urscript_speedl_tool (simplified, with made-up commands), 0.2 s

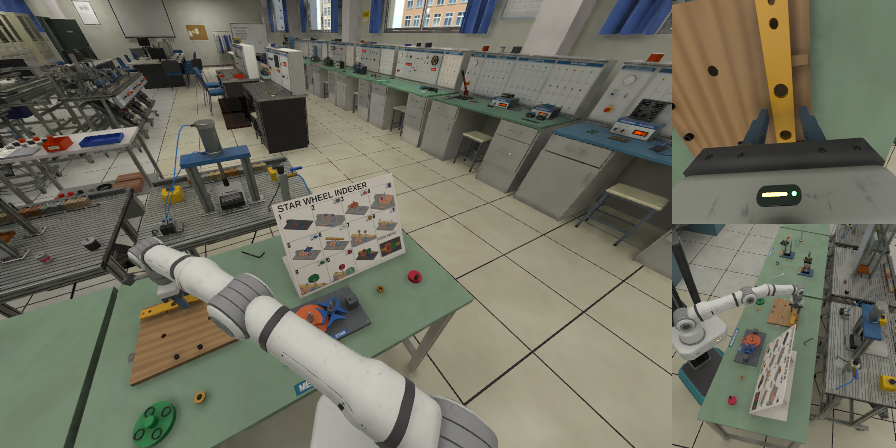R -499 673 404, 0 100 0, -40 0 91, 44. Base. Camera 715, 0 65 76, 100 0 0

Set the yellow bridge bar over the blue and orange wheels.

speedl(in_tool([0.000, 0.000, 0.000, 0.00, 0.00, 0.00]), a=5)
rq_move(242)
set_base([0.000, 0.000, 0.00])
